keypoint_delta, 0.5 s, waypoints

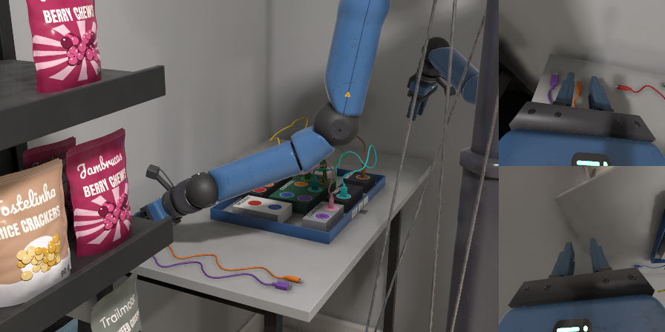R 506 488 1910, -11 92 38, -66 22 -72, 32. L -274 611 1387, -76 50 42, 48 0 88, 30. Base. Camera 1468, 0 33 95, 100 1 0

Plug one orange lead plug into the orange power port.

R500500500 L493541502505500506499500499 B500500500
